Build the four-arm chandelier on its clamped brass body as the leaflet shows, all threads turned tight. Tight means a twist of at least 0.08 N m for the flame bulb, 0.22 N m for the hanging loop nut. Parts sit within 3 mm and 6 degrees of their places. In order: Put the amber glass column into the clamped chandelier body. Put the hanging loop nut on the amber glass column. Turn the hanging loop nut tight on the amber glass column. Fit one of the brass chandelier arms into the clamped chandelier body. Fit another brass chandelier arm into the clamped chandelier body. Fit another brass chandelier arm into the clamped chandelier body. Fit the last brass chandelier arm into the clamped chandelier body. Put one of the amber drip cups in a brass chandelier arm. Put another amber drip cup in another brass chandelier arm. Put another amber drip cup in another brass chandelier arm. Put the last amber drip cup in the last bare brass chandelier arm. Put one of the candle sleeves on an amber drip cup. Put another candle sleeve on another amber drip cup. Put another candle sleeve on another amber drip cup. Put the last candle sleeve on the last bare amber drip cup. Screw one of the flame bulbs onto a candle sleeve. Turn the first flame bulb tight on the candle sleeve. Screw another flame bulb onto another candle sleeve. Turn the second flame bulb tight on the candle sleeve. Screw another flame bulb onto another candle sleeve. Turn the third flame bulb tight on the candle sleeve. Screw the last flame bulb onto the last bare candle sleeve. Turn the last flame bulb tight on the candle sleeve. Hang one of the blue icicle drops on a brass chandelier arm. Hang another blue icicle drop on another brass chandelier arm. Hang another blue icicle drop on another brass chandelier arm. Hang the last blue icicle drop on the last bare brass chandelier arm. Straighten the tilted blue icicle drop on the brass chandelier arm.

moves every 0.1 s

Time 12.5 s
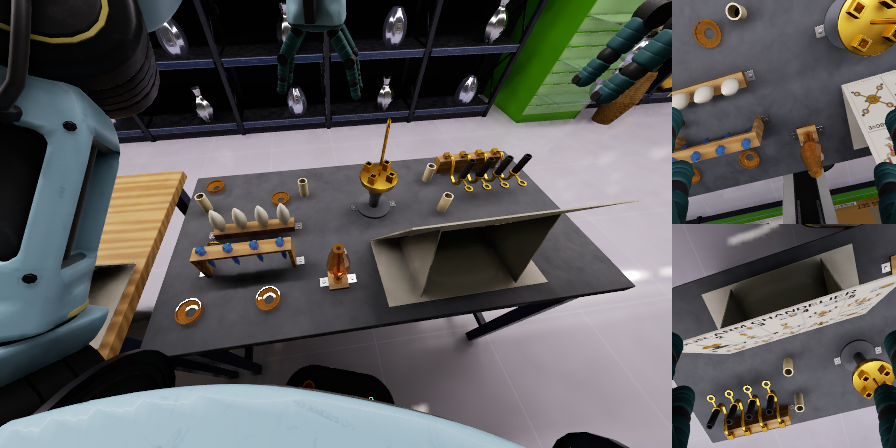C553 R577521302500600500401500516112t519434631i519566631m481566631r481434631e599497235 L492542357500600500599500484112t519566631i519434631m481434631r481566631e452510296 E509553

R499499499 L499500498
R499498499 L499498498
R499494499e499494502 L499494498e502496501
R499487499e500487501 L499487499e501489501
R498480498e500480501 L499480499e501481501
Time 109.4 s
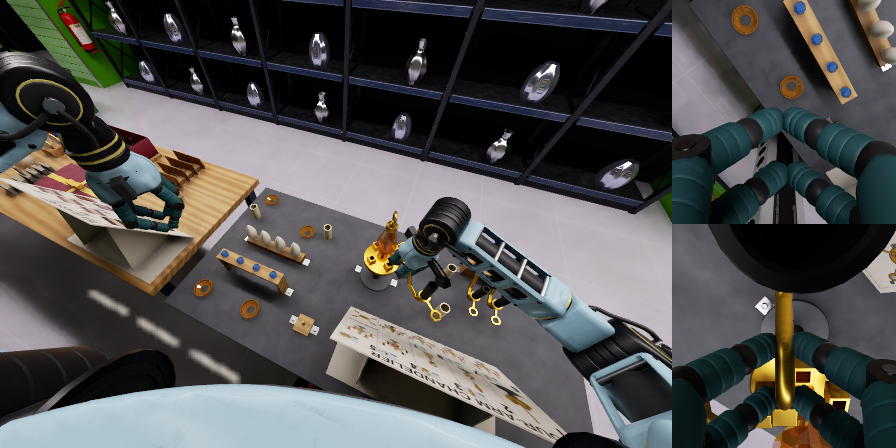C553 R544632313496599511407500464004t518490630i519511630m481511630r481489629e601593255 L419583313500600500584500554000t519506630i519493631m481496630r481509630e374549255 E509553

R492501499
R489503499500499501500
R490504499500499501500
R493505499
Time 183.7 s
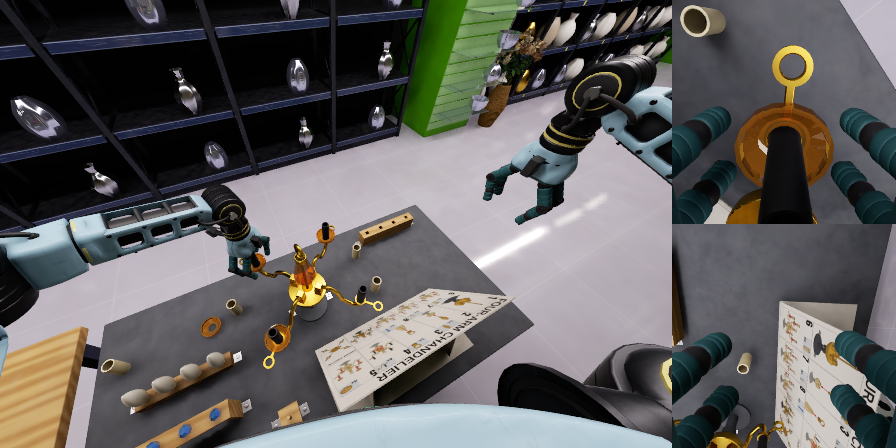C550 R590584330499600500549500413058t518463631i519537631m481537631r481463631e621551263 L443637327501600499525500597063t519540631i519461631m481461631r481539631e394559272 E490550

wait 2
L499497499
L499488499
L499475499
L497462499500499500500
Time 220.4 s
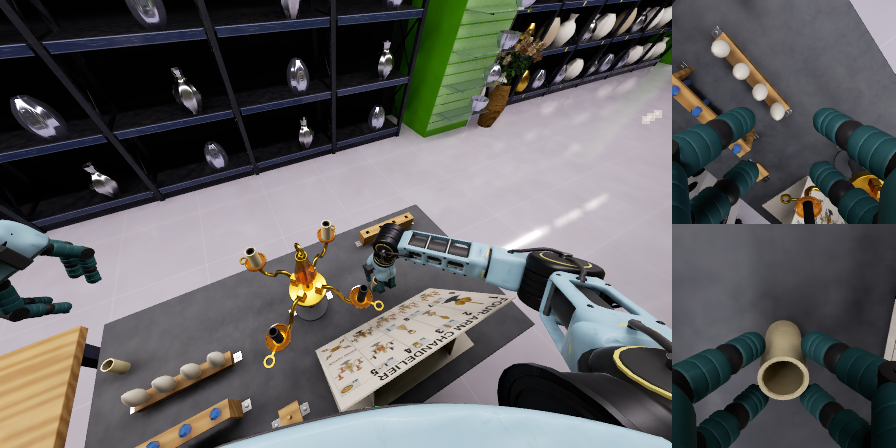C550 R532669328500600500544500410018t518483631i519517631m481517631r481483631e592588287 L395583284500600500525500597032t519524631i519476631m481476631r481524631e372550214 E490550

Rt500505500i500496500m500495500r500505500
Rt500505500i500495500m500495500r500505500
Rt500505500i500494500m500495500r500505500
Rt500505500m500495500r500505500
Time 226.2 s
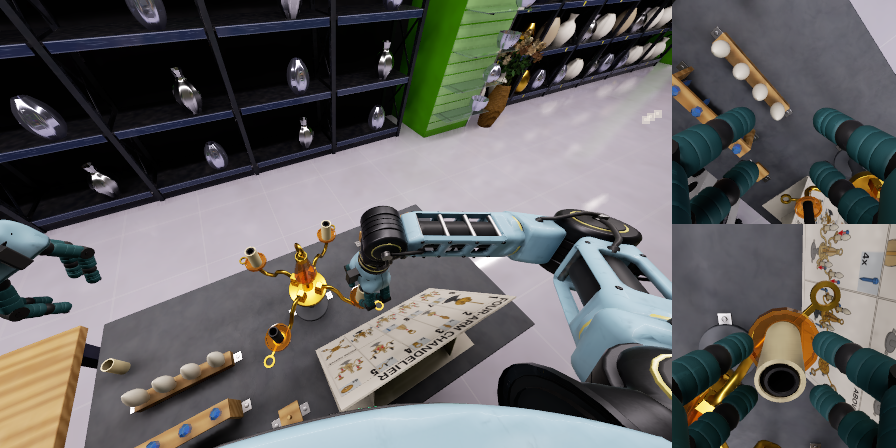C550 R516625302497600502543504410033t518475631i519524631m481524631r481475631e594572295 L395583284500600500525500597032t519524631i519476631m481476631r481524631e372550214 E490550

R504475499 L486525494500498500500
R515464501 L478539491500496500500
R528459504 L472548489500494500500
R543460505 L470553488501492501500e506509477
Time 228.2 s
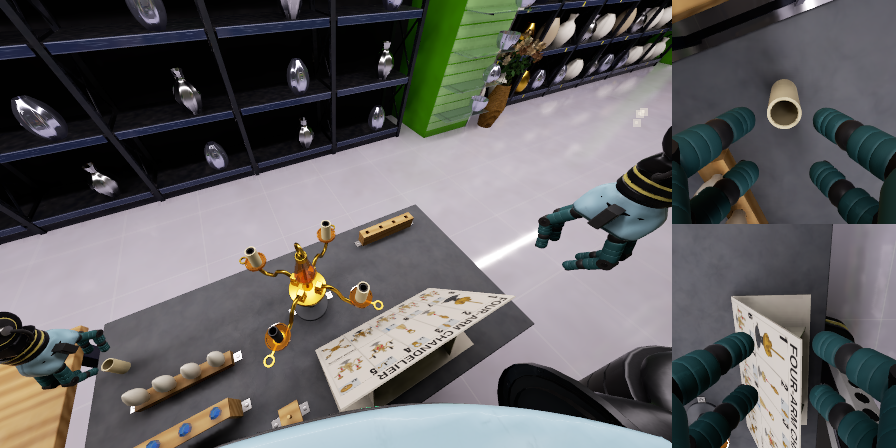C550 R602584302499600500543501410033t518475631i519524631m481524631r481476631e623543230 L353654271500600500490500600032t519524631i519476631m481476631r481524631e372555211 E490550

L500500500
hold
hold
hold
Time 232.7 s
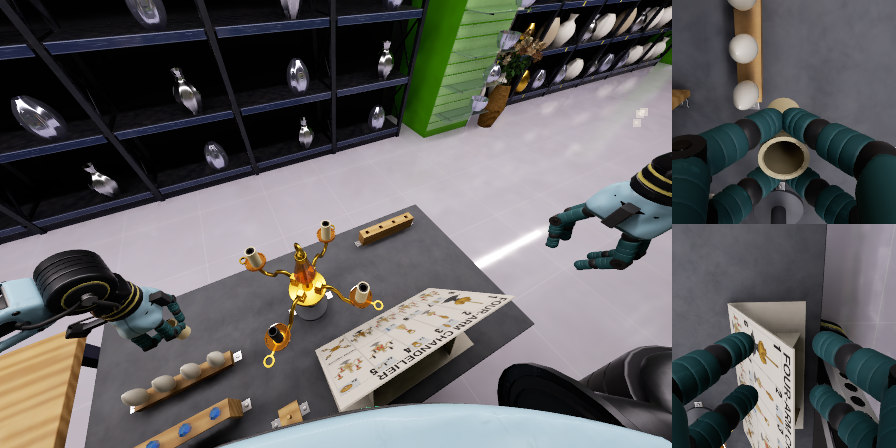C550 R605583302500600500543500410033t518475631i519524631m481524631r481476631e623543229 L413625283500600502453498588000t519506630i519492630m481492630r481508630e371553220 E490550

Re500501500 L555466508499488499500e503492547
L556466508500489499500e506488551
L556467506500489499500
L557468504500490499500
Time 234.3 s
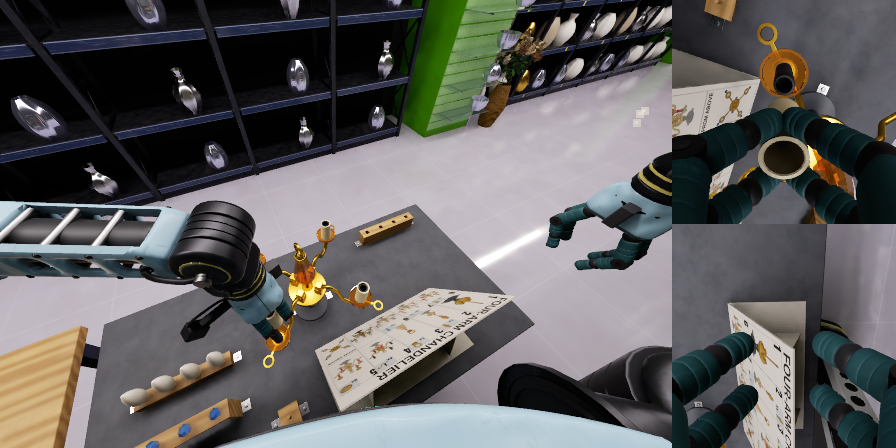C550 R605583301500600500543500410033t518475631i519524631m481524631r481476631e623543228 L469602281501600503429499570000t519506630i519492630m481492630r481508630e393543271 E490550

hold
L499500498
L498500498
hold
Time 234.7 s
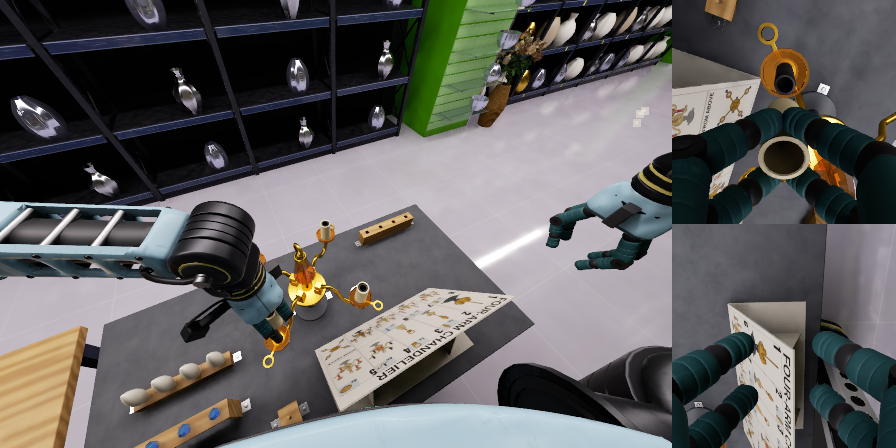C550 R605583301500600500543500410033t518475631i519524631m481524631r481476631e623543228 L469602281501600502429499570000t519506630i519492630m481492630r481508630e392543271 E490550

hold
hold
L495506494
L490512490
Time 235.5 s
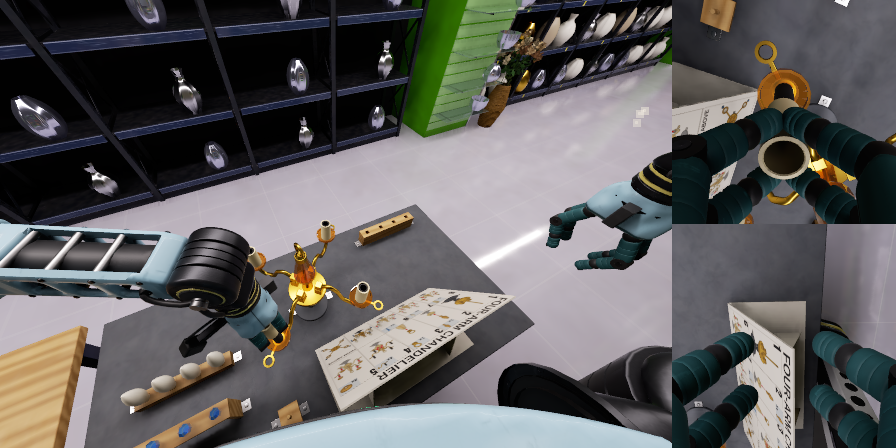C550 R605583302500600500543500410033t518475631i519524631m481524631r481476631e623543229 L466610278501600502429499570000t519506630i519492630m481492630r481508630e390546269 E490550

L500523500
L500529500
L499531499t499495498i500509497m500508497r500492497
L499529498t499494498i500510496m500510496r500490496e504511503
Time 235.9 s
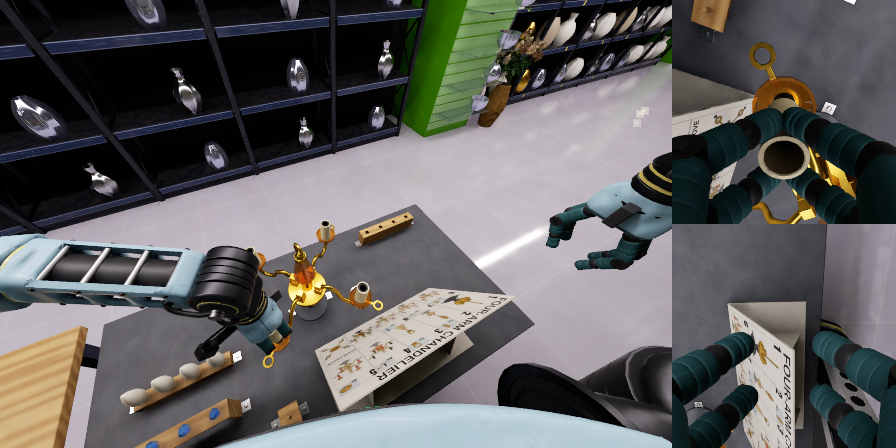C550 R605583301500600500543500410033t518475631i519524631m481524631r481476631e623543228 L466621278501600502429499570000t519506630i519492630m481492630r481508630e390551269 E490550

L499522498501500500500t499493497m500510495
L499514499i500510495
L499507499m500510495r500490495
Lt499494497i500509496m500508496r500492496
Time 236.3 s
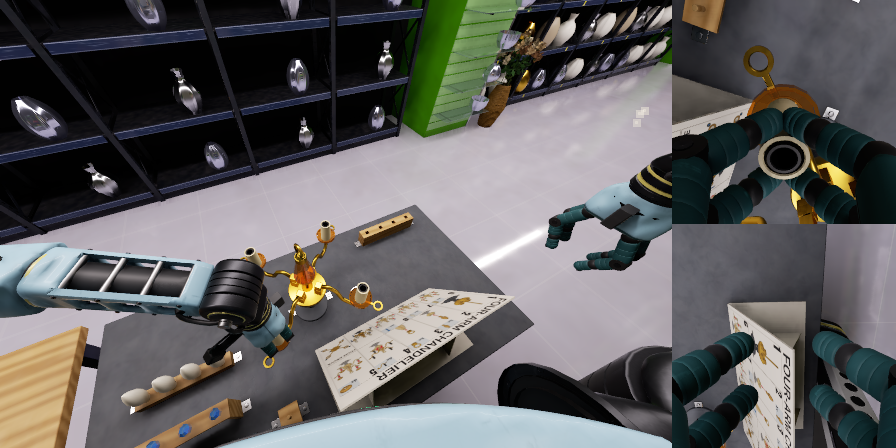C550 R605584301500600500543500410033t518475631i519524631m481524631r481476631e623543228 L466626278501600503429498570000t519506630i519493630m481492630r481508630e391554270 E490550

R499499499 Lt499496498i500507497m500506497r500494497
hold
hold
Lt500497499i500504498m500505498r500496498
Lt500506500i500495500m500496500r500504500
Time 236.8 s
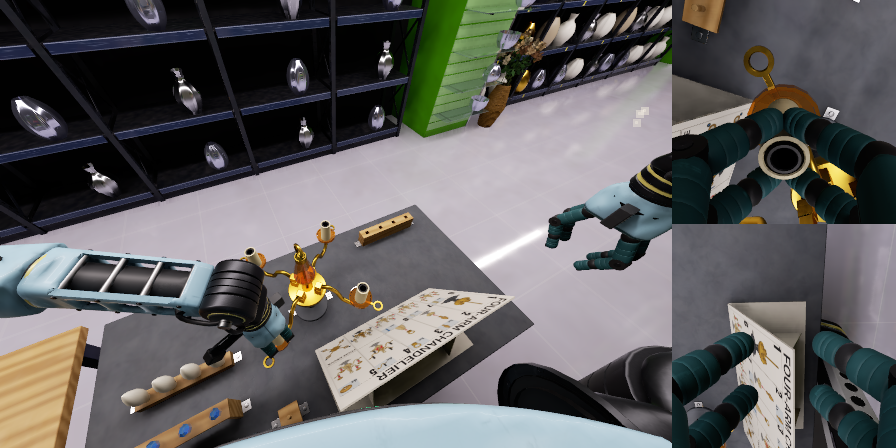C550 R605584302500600500543500410033t518475631i519524631m481524631r481476631e623543228 L466626278501600503429498570000t519506630i519492630m481492630r481508630e391554270 E490550

Lt500516501i500485501m500486501r500514501
Lt499519501i500482501m500483501r500517501
Lt499517501i500485501m500485501r500517501
Lt500508500i500492500m500492500r500509500
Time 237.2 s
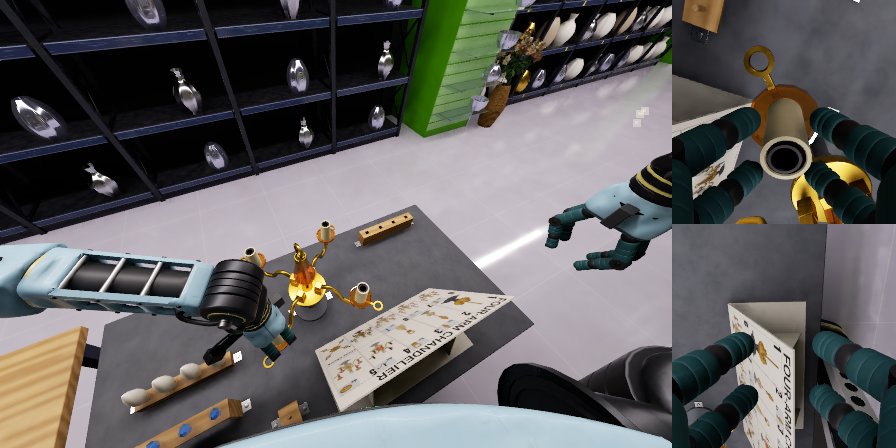C550 R605584302500600500543500410033t518475631i519524631m481524631r481476631e623543228 L466626278501600503429498570032t518525631i519477631m481477631r481523631e391554270 E490550

Lt500502500i500497500m500497500r500503500
Lt500499500
L499494499
L499483499
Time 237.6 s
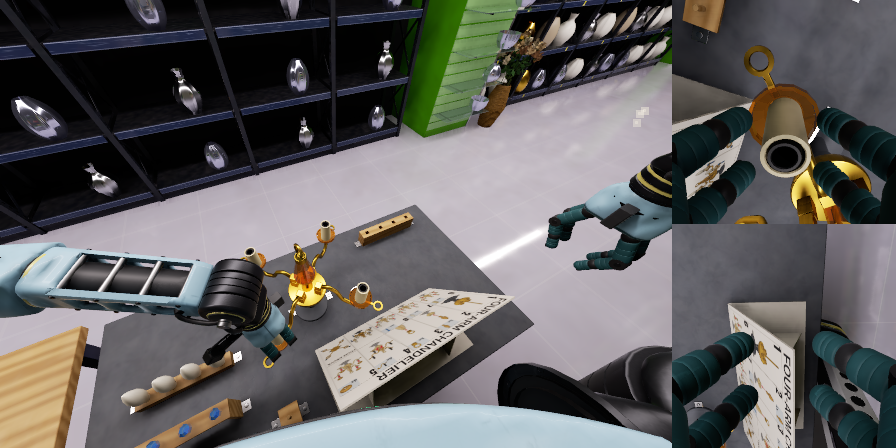C550 R605584302500600500543500410033t518475631i519524631m481524631r481476631e623543228 L466625278501600503429499570036t518526631i519474631m481474631r481526631e391554270 E490550

L492473502
L479468508500501500500
L464473513500502500500
L450483514499503500500
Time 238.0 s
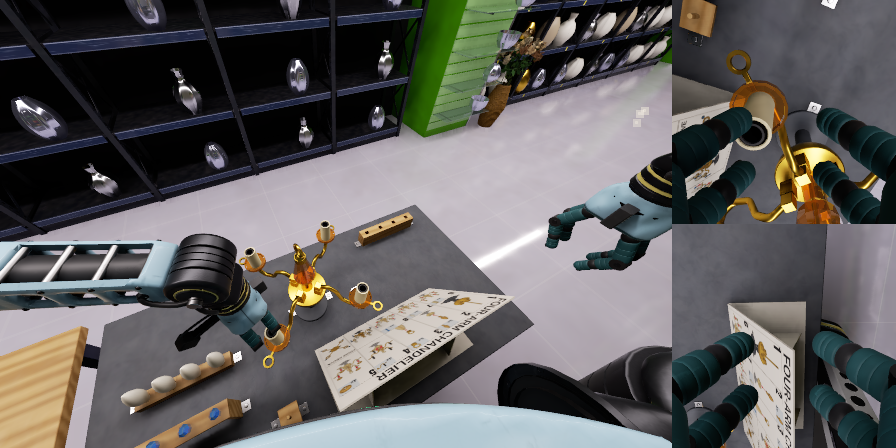C550 R605584301500600500543500410033t518475631i519524631m481524631r481476631e623543228 L458615282501600503430499571036t518526631i519474631m481474631r481526631e385549263 E490550

L442495510
L439505504500503501500
L440514497500503501500
L442520491500504501500
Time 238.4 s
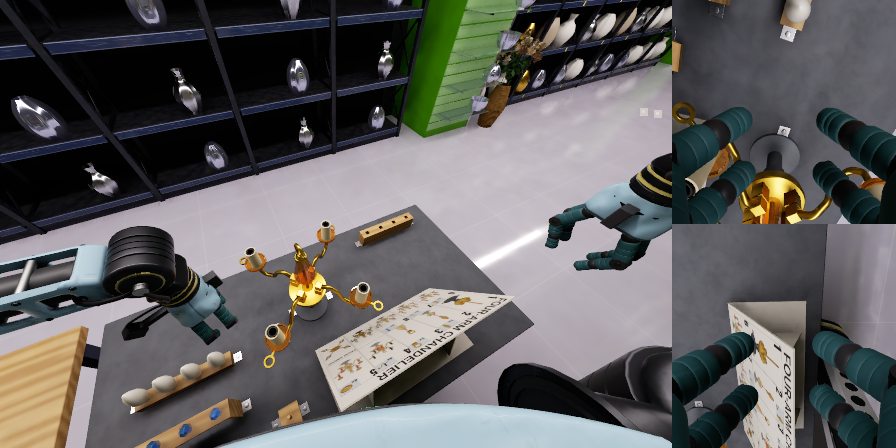C550 R605584302500600500543500410033t518475631i519524631m481524631r481476631e623543228 L437617284502600502432500574036t518526631i519474631m481474631r481526631e374551243 E490550

L444525486499504501500
L446527481499504501500
L448529477499503502500
L450529474500503502500
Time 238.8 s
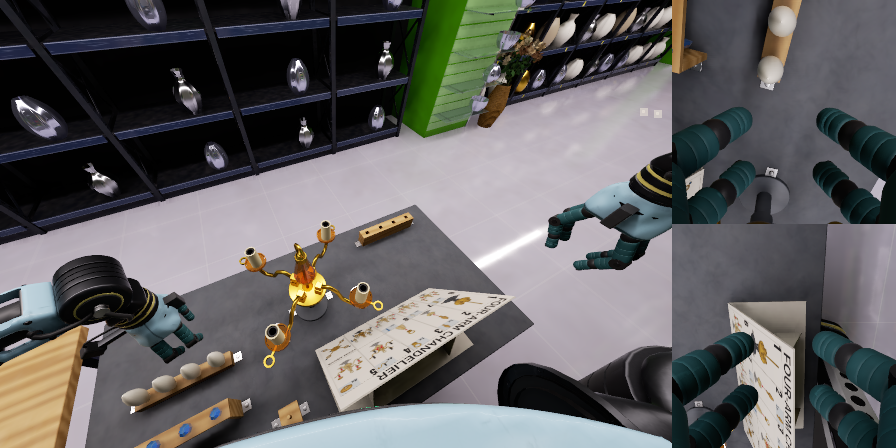C550 R605584302500600500543500410033t518475631i519524631m481524631r481476631e623543229 L418627278501600501436500577036t518526631i519474631m481474631r481526631e371554221 E490550

L451529472500504502500e507503446
L452529470499504501500e508502448
L453528468499503501500
L453527467499503501500
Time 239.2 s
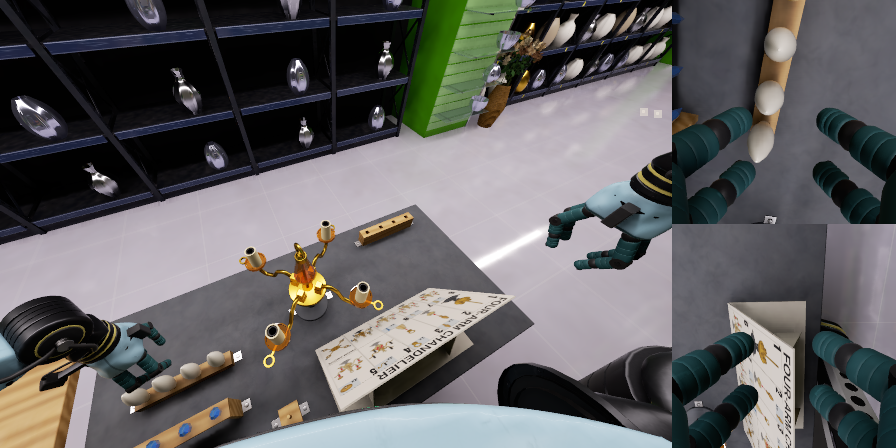C550 R605583302500600500543500410033t518475631i519524631m481524631r481476631e623543229 L401637267501600501439500579036t518526631i519474631m481474631r481526631e374554203 E490550

L453524468500503501500
L453521468
L457516472500502501500e513497475
L466511477e510499480
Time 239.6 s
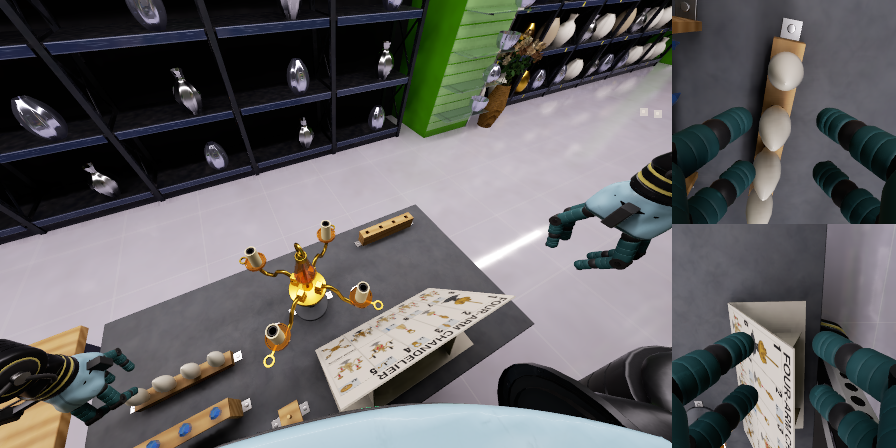C550 R605583302500600500543500410033t518475631i519524631m481524631r481476631e623543229 L385644257501600501442500581036t518526631i519474631m481474631r481526631e378552191 E490550

L477507485
hold
hold
hold
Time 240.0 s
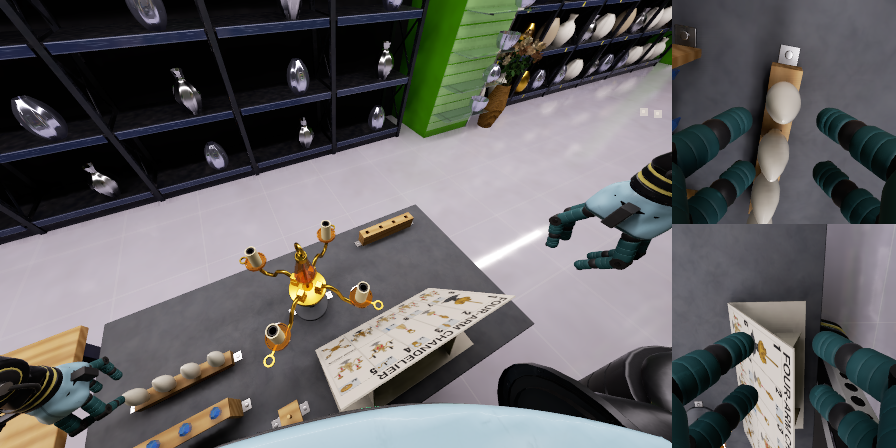C550 R605583302500600500543500410033t518475631i519524631m481524631r481476631e623543229 L380645254500600500442500581036t518526631i519474631m481474631r481526631e380552188 E490550

hold
hold
hold
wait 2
L500510500t500495500i500504500m500504500r500495500
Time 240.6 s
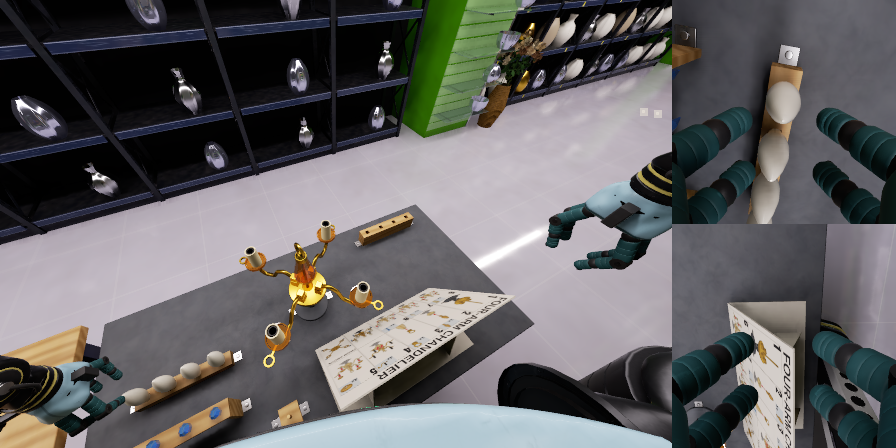C550 R605583302500600500543500410033t518475631i519524631m481524631r481476631e623543229 L381646254500600500442500581036t518526631i519474631m481474631r481526631e380552188 E490550

L500521500
L500531500t500498500i500502500m500502500r500498500
L500534499t500495498i500508498m500507498r500493498
L500533499500500500500t500499500i500501500m500501500r500499500
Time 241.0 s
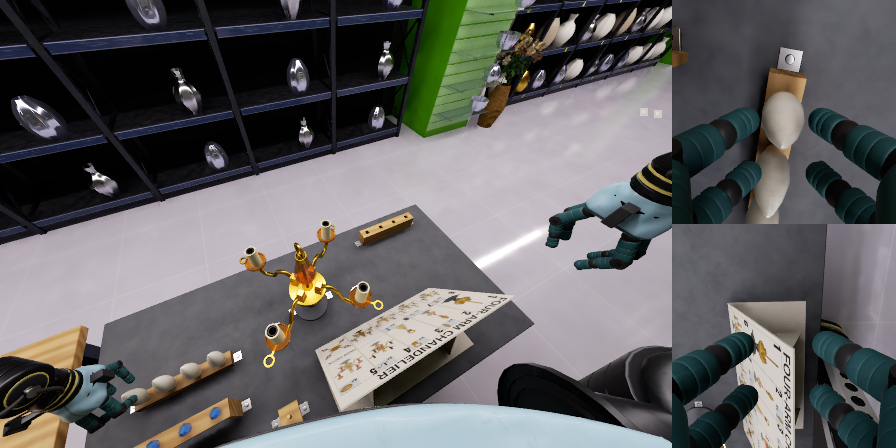C550 R605583302500600500543500410033t518475631i519524631m481524631r481476631e623543229 L381656254500600500442500581024t518520630i519480630m481479630r481520630e377553194 E490550

L500530499e489501527
L500523499t500502501i500498501e492500524
L501517499
L500509500
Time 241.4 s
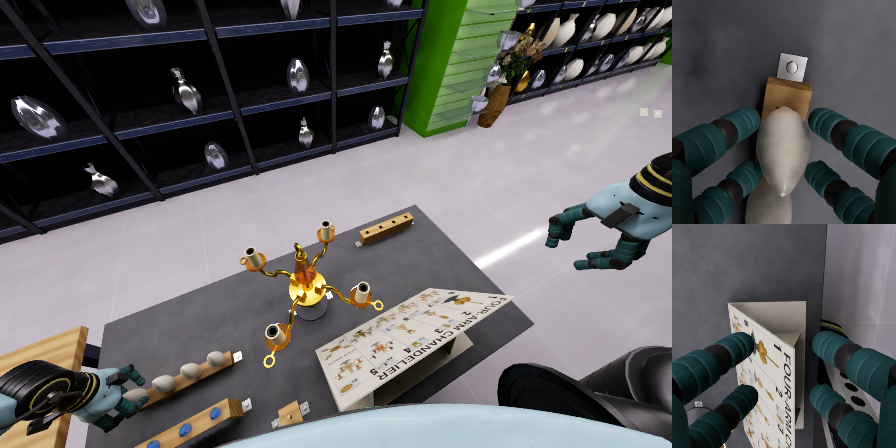C550 R605583302500600500543500410033t518475631i519524631m481524631r481476631e623543229 L381665254500600500442500581027t518521631i519478631m481479631r481521631e374553203 E490550

L500504500
hold
hold
Lt500495500i500505500m500504500r500496500
hold
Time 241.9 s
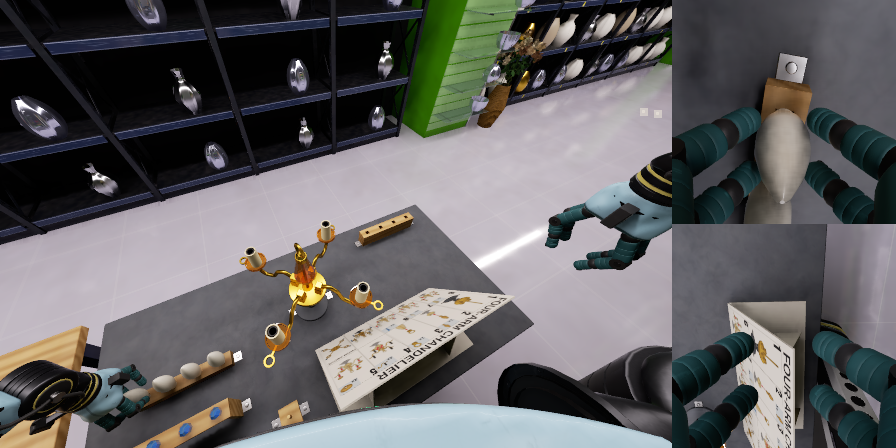C550 R605583302500600500543500410033t518475631i519524631m481524631r481476631e623543229 L381666254500600500442500581023t518519631i519480631m481480631r481520631e373554204 E490550

Lt500495500i500505500r500496500
Lt500495500i500505500m500504500r500496500
Lt500495500i500505500m500504500r500496500
Lt500495500i500505500m500504500r500496500
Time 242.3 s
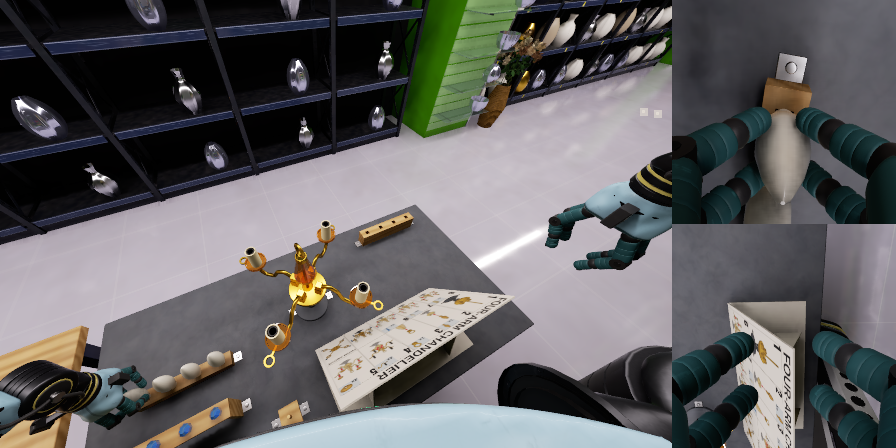C550 R605583302500600500543500410033t518475631i519524631m481524631r481476631e623543229 L381666254500600500442500581012t518514631i519485631m481484631r481515631e373554204 E490550

Lt500500499i500503500m500499501r500496501
Lt500501499i500500499m500499500r500496500
Lt500495499i500506498m500505499r500496499
Lt500490497i500513495m500512495r500490495
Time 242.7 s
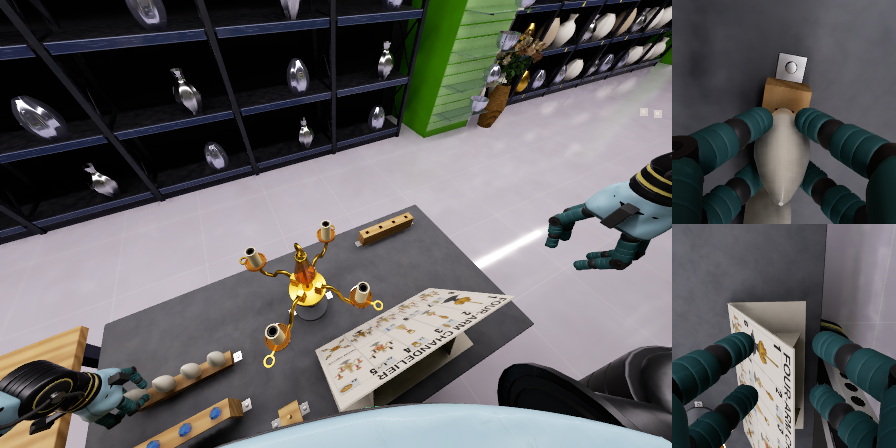C550 R605583302500600500543500410033t518475631i519524631m481524631r481476631e623543229 L381665254500600500442500581010t519513631i519486631m481484631r481513631e373554204 E490550

L500498499t500489496i500516494m500515494r500487494
L500488499i500514494r500488494
L501475500500499500500
L502462503500496500500
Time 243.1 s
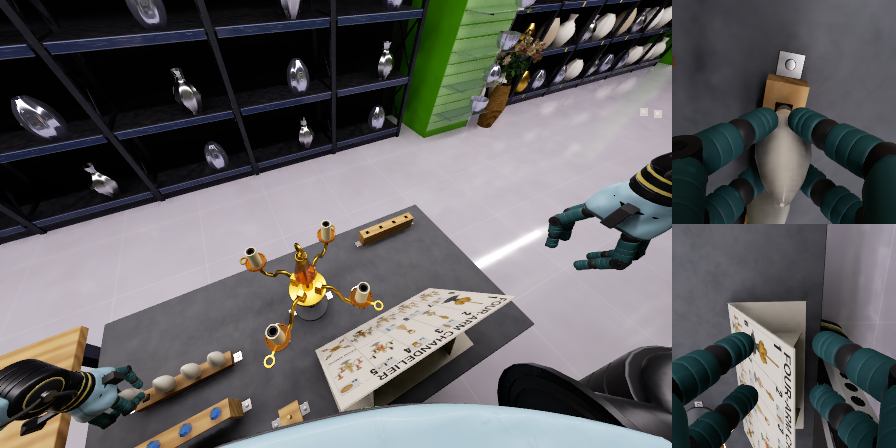C550 R605583302500600500543500410033t518475631i519524631m481524631r481476631e623543229 L381660254500600500441500581005t519510630i519489631m481486630r481512630e374553200 E490550

L505453509500493500500t500492496i500514493m500514494r500487494
L510449520499490500500t500490496i500516492m500516493r500485493
L516450530499486500500t499489495i500518491m500517492r500483492
L521454539499483500500t499490496
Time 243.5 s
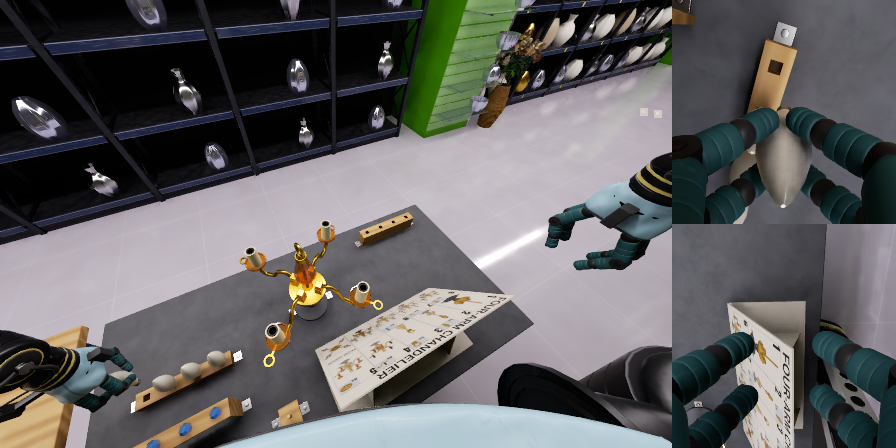C550 R605583302500600500543500410033t518475631i519524631m481524631r481476631e623543229 L384642262500600500431500572003t519509629i519490630m481487630r481512630e376551196 E490550

L525458545500481499500i500517492
L528462547500479499500
L530465547500478499500
L532467546499477500500
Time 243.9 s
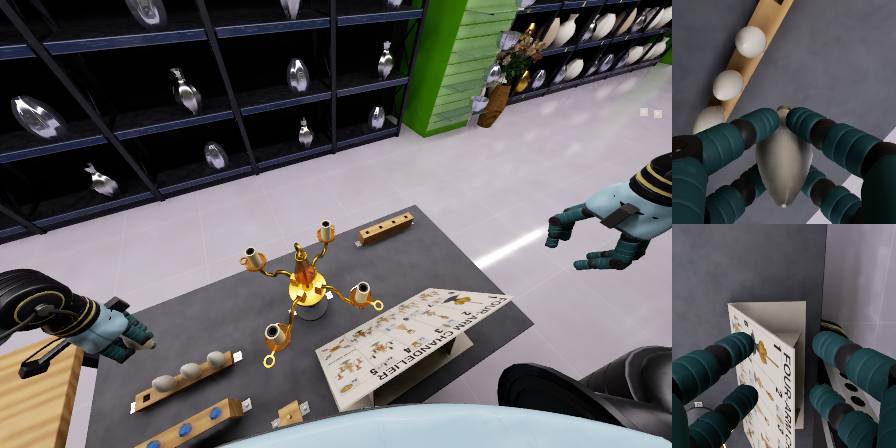C550 R605583302500600500543500410033t518475631i519524631m481524631r481476631e623543229 L394629279500600499414500552003t519509630i519490630m481487630r481512630e373552207 E490550

L533468544499477500500
L533470543500477499500
L534471542500478499500
L535472542500478499500
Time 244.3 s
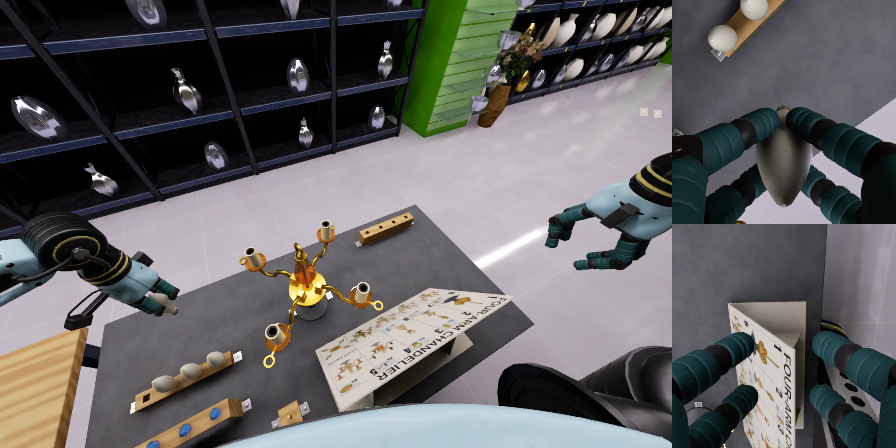C550 R605583302500600500543500410033t518475631i519524631m481524631r481476631e623543229 L406618294501600498403501526003t519509630i519490630m481487630r481512630e371553225 E490550

Re500500499 L536472542500477499500e508493555
L538473543501477500500
L539473543501478500500
L541474543501479500500
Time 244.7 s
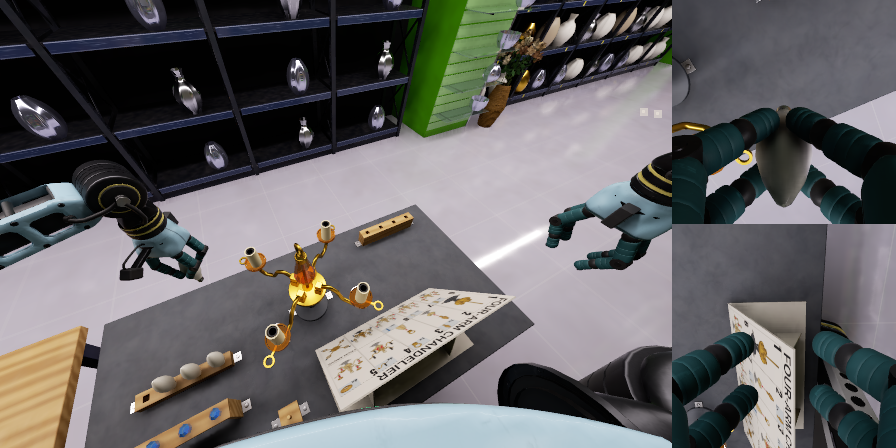C550 R605583302500600500543500410033t518475631i519524631m481524631r481476631e623543228 L420608310501600498400501498003t519509630i519490630m481487630r481512630e375550245 E490550

L543476543500481499500
L544480543501483499500
L543485542501485499500
L537491535501489500500
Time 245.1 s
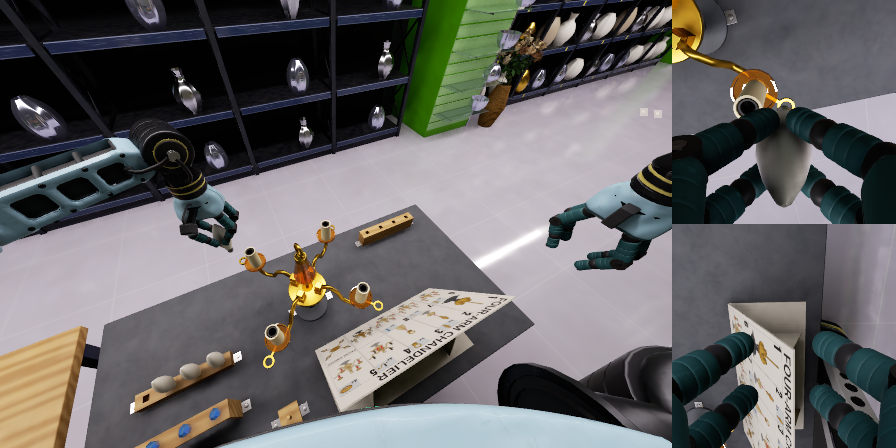C550 R605583301500600500543500410033t518475631i519524631m481524631r481476631e623543228 L436601326502600498403501477003t519509630i519490630m481487630r481512630e386548264 E490550

L529496527501494500500
L516500515
L506501506
Lt499492497i500514494m500514495r500486494
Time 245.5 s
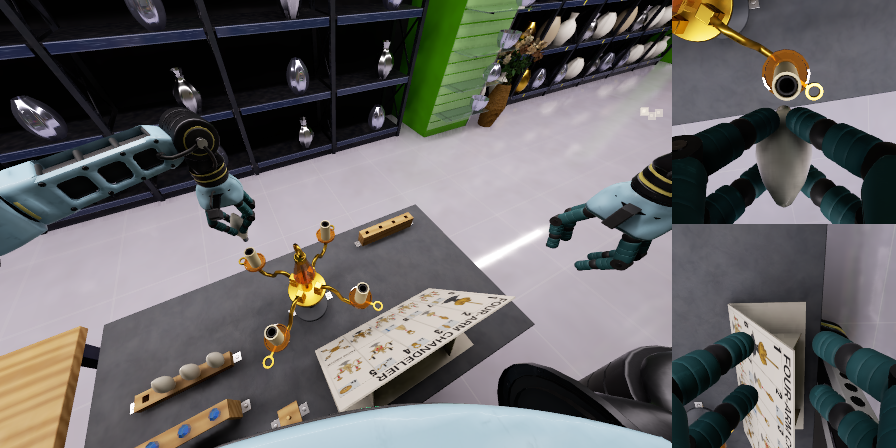C550 R605583301500600500543500410033t518475631i519524631m481524631r481476631e623543228 L442601331502600499404501474003t519509630i519490630m481487630r481512630e393547272 E490550

L498500498501500499500t499494498i500511495m500511496r500489495
hold
Li500512495
hold
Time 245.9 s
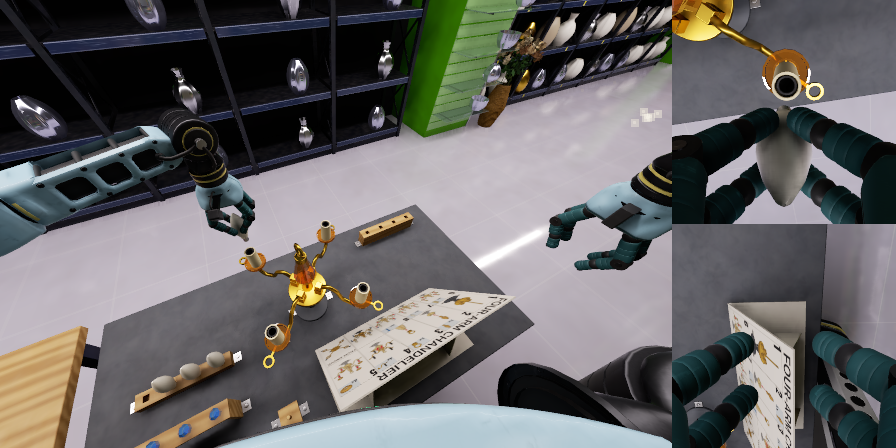C550 R605583301500600500543500410033t518475631i519524631m481524631r481476631e623543228 L442601331502600499404502473004t519509630i519489630m481487630r481512630e393547271 E490550

hold
L498499498
hold
hold
hold
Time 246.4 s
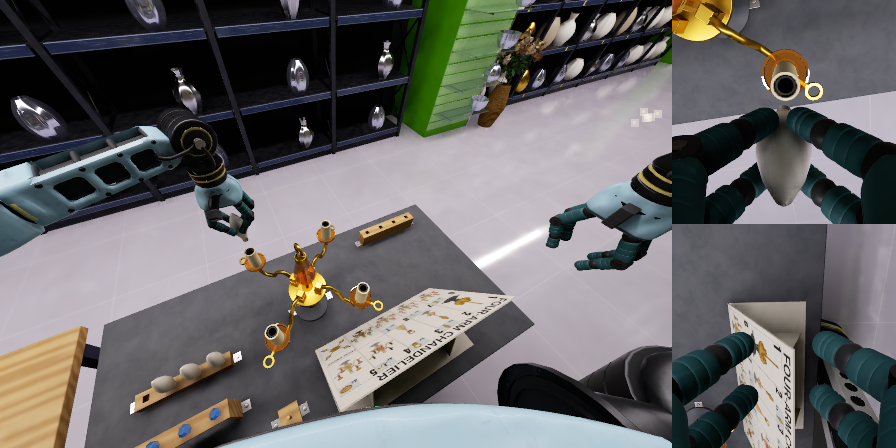C550 R605583301500600500543500410033t518475631i519524631m481524631r481476631e623543228 L441601331502600499404502474004t519509630i519489630m481487630r481512630e393547271 E490550

hold
L500506492
L501512486501500500500e493501493
L501516486
L501516491
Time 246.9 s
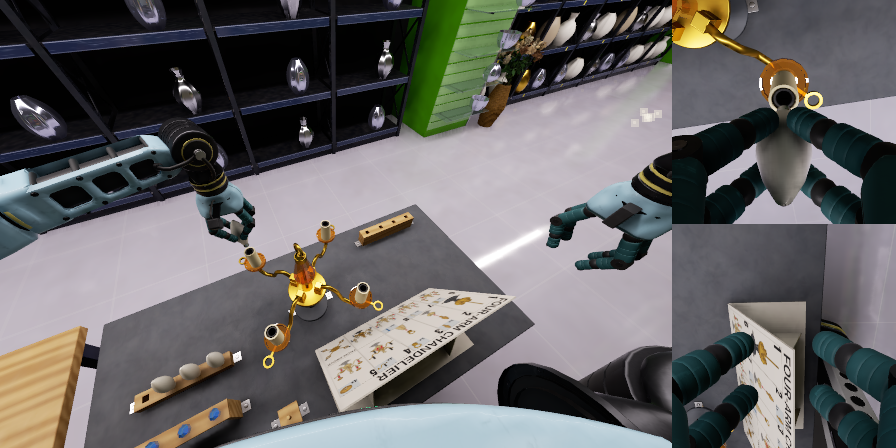C550 R605583301500600500543500410033t518475631i519524631m481524631r481476631e623543228 L442604328502600500404502474004t519509630i519489630m481487630r481512630e391547269 E490550

L500515495
L500514498
L500511499
L500509499
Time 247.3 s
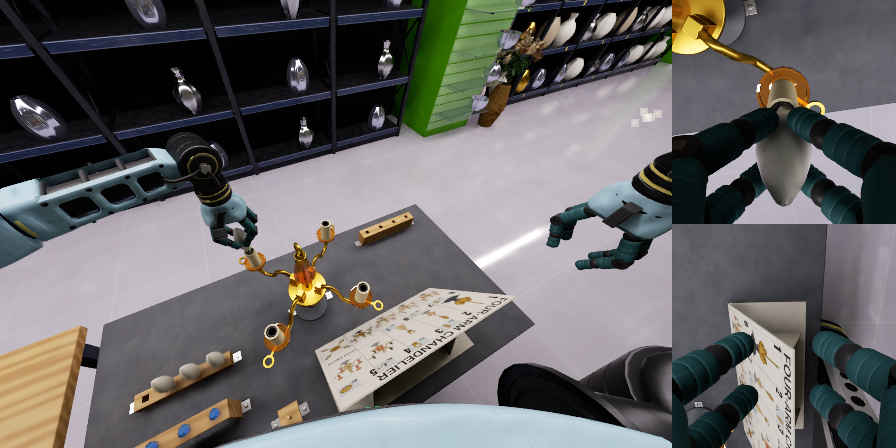C550 R605583301500600500543500410033t518475631i519524631m481524631r481476631e623543228 L442609327502600500404502474004t519509630i519489630m481487630r481512630e391549269 E490550

hold
L499503498
Lt499493497i500513494m500512495r500488495
Lt499492496i500515493m500514494r500486494
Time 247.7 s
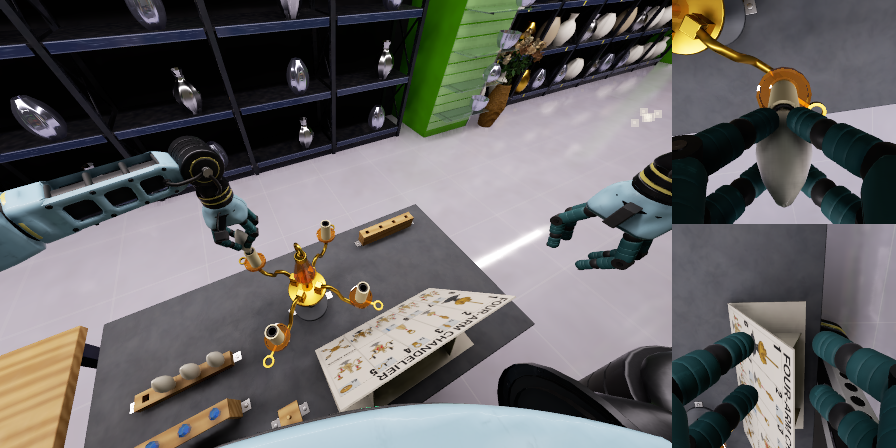C550 R605583301500600500543500410033t518475631i519524631m481524631r481476631e623543228 L442611327502600500404502473003t519509630i519490630m481487630r481512630e391550270 E490550

Lt499490496i500516492m500516493r500484493
L500501499500502500500t499490495i500517491m500517492r500483492
L500501498500512500500i500517492
L499501498500526500500
L499501498501544500500
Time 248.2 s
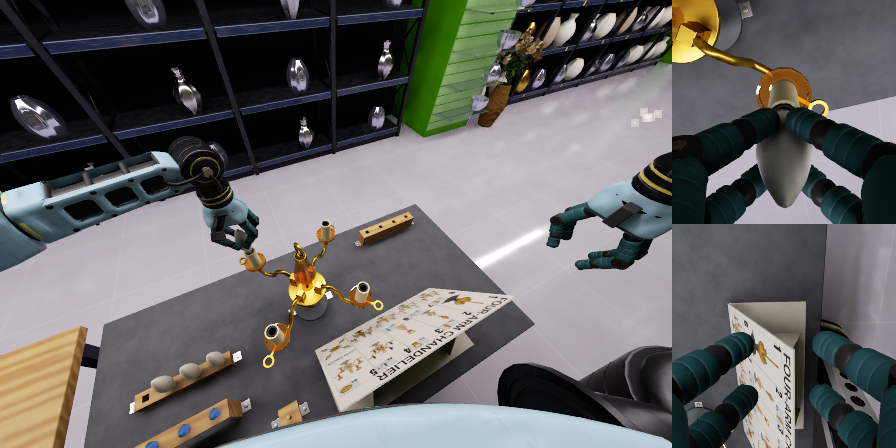C550 R605583301500600500543500410033t518475631i519524631m481524631r481476631e623543228 L442611327502600500401502487003t519509629i519490630m481488630r481512630e391550270 E490550

L499501499501558500500
L499501499502566500500
L499501499502569500500
L499501499502569499500e500500501
